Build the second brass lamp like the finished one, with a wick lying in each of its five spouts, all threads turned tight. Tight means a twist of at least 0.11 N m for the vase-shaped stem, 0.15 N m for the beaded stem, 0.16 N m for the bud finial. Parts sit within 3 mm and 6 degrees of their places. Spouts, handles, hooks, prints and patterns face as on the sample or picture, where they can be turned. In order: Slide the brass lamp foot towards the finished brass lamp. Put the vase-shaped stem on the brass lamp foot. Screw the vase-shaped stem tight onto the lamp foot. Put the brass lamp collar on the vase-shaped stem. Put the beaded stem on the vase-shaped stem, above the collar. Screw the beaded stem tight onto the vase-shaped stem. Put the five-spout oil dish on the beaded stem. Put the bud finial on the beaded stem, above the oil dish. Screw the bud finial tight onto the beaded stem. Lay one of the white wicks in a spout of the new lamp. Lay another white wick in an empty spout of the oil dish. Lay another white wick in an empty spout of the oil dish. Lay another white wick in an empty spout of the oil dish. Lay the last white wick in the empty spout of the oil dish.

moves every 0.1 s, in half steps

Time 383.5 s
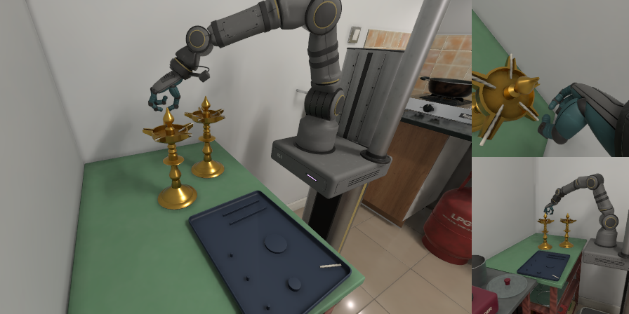C529 R452546407491598517410499456005t515526591i515553591m505536561e555481416

R588446478495466497500
R609470470493460496500
R619496462493456493500
R618514457493454493500
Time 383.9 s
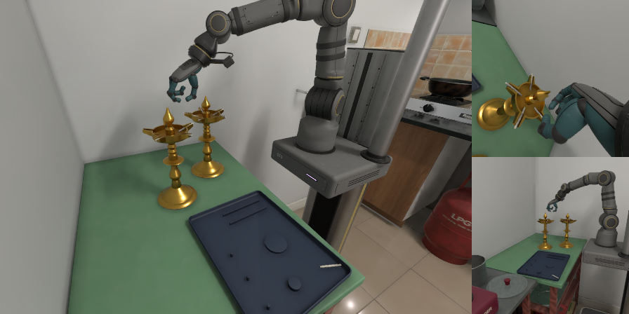C529 R468539402489599512422499438006t515526591i515553591m505536562e567476428

R613526453494454491500
R608534450495454492500
R603540450495454492500
R600544448495452492500
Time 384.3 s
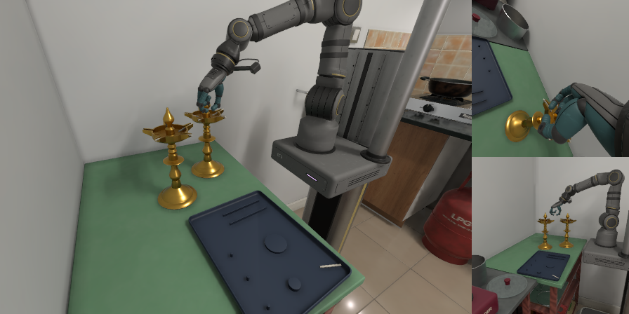C529 R485543395490599507439499421006t515526591i515553591m505536562e576476438

R598546446495452490500
R595550444496454491500
R594554442496454491500
R595556437496454491500
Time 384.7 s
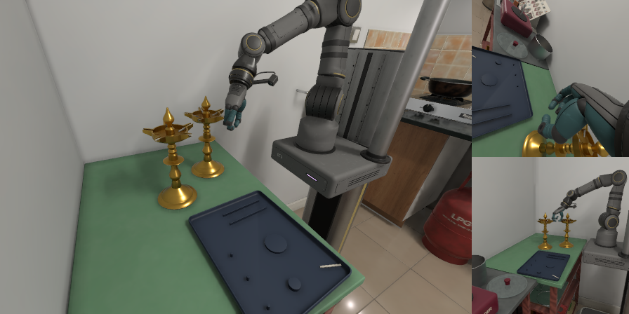C529 R504552384494600502466500406006t515526591i515553591m505536562e578477442

R594560434498456489500
R592562430499458490500
R590564429500464493500
R588566428499470494500
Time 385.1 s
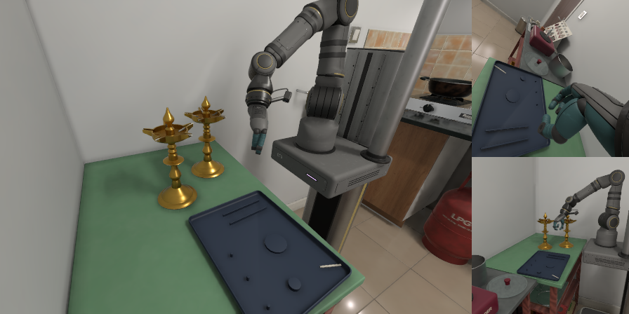C529 R520563373499600500490500400006t515526591i515553591m505536562e574476439

R587568427498480496500
R583570425
R580570423
R578572422
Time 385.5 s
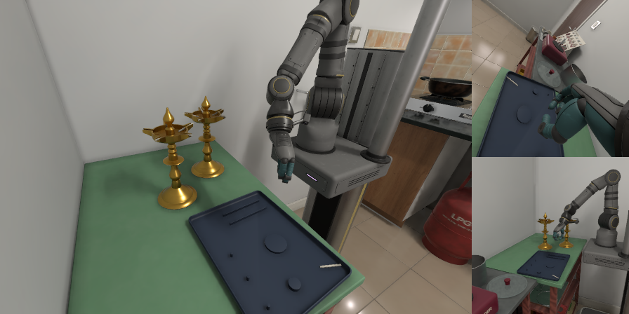C529 R533573362500600500499500400006t515526591i515553591m505536562e571476430

R574574421
R571576422
R568578420e519530381
R564580418e530540379
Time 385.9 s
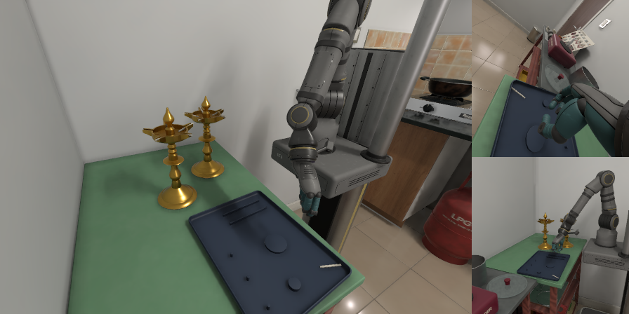C529 R548588347500600500499500400006t515526591i515553591m505536562e572478412

R559584419e538552377
R551584424
R539578439
R525566457
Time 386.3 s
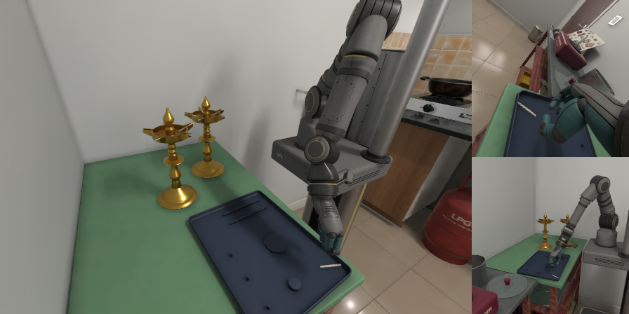C529 R557602334500600500499500400006t515526591i515553591m505536562e578488392

R512542477
R504520490
R499504497
hold
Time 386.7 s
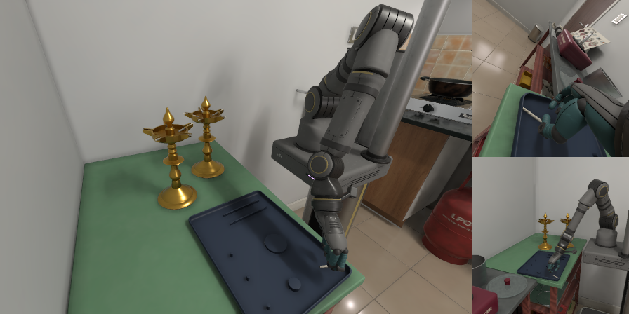C529 R559608331500600499499499400006t515526591i515553591m505536562e581492386

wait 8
R497498501
hold
hold
R499498502
hold
R498500503
R496506502500494500500
R495514504502488501500
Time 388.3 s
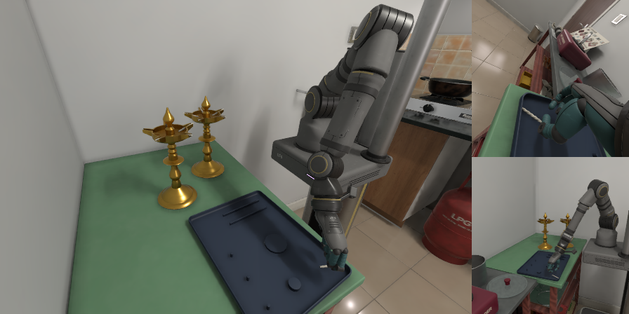C529 R559607331500600499499499400006t515526591i515553591m505536562e580492386

R495520504503480499500
R495524504503478499500
R495528504501482498500
R495530504
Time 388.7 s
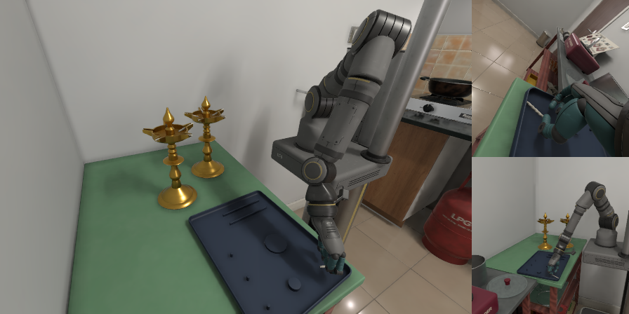C529 R558612331500600501511501401006t515526591i515553591m505536562e578496383

R498528503
R498522503
R497512501
hold
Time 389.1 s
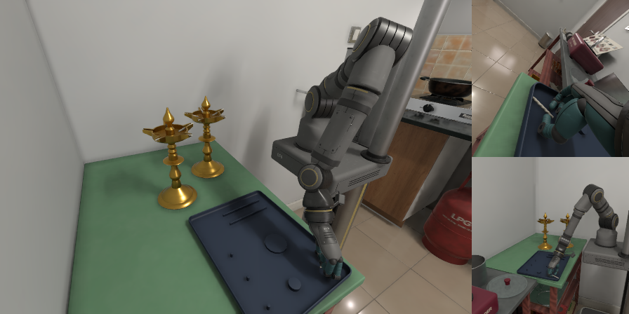C529 R558615332501600500512500401005t515526590i515553591m505536562e578499380

R497504501t499499500
hold
Ri499501501
Rt500502501i500499502
Rt500504501i500496501
hold
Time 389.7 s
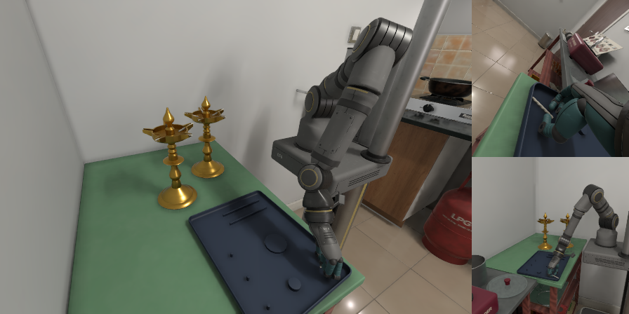C529 R558615331501600500512500401002t515528590i515550591m505536562e578499380

R498504503t500503500i500496501
Rt500503500i500496501
Ri501496501
Rt500503500i501496500
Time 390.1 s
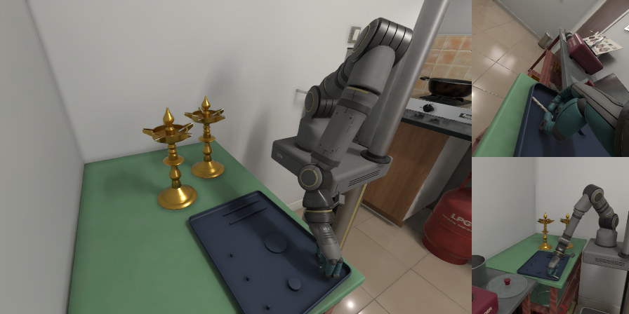C529 R558615331501600500512500401000t515531590i516546591m505536562e578499380

Rt500503500i500496500
Rt500500499i499500500
Rt500502499i500498499m500500498
Rt501502498m500500497
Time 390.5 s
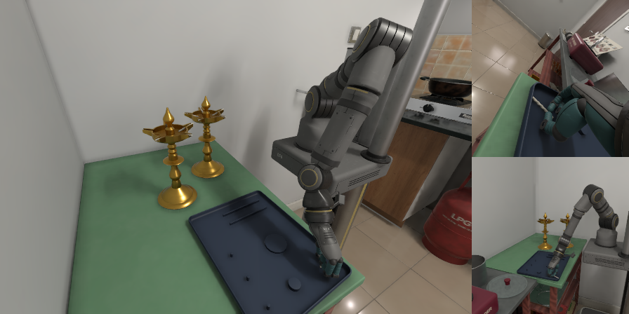C529 R558616331501600500512500401000t515532590i516545591m505536561e578499380

R498496503t501503499
R498490503m500500497
R498482503i500497499
R497478501t500503499m500500497
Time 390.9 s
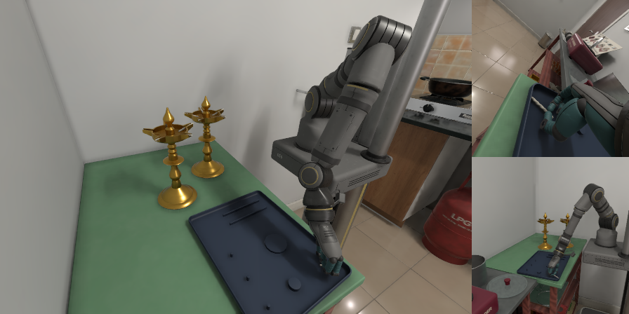C529 R558614332501600501512500401000t515532590i516545591m505536558e578498381

R497476501
R497478501
R499484502i501496498m500501498
hold
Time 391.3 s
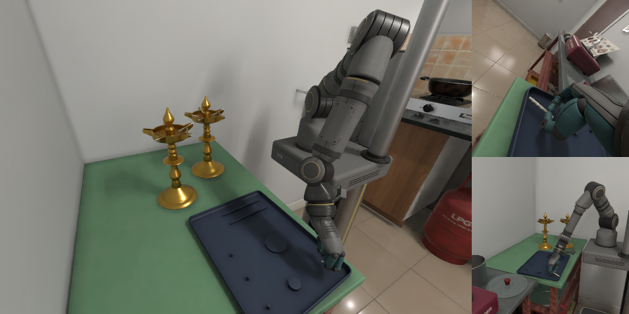C529 R558611331500600500512500401000t515532590i516545591m505537555e578495383

hold
hold
R481480504
R461458509
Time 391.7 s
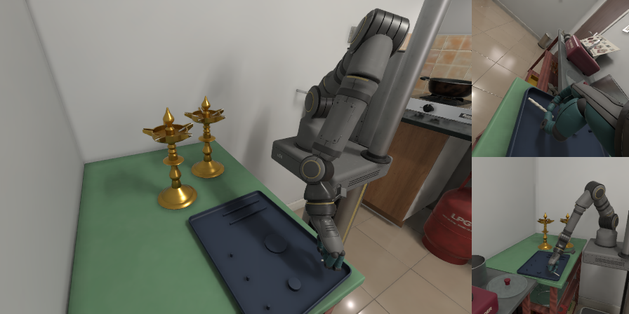C529 R557609332501600501512501401000t515532590i516545591m505537555e578495384

R431436515
R413426521
R400420524
R395420528
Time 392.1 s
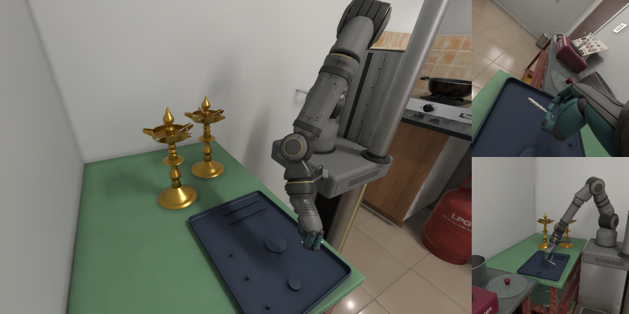C529 R543597335501600500512500401000t515532590i516545591m505537555e571488392

R394422532
R393424534
R394424537
R393424538
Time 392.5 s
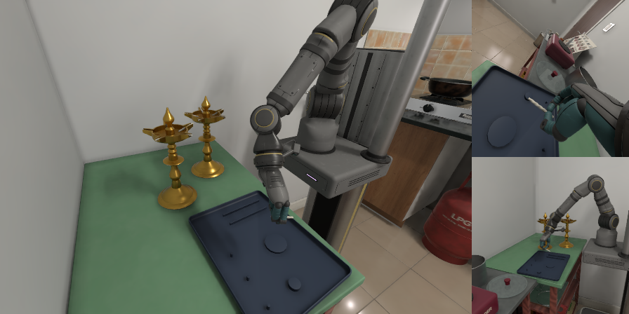C529 R525584340501600500512500401000t515532590i516545591m505537555e567485398

R394426539500502500500e482496513
R395428542
R397428543
R394428547
